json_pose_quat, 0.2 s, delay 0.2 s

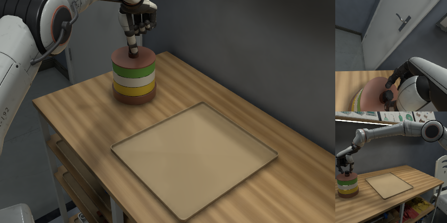R 591 674 934, 3 -1 -100, 46 89 1, 18, tips 11 38 178, 32 90 179, 8 63 108, -14 58 97, -31 57 87. Camera 225 -346 1499, 35 71 -61, 91 -42 3
{"arm": {"position": [0.591, 0.674, 0.934], "rotation": [0.017, 0.239, 0.971, -0.001], "gripper": 0.018, "thumb": [0.011, 0.038, 0.178], "index": [0.032, 0.090, 0.179], "middle": [0.008, 0.063, 0.108], "ring": [-0.014, 0.058, 0.097], "little": [-0.031, 0.057, 0.087]}}

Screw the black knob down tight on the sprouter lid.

{"arm": {"position": [0.592, 0.674, 0.934], "gripper": 0.000, "thumb": [0.004, 0.051, 0.176], "index": [0.039, 0.077, 0.178], "ring": [-0.014, 0.058, 0.096]}}
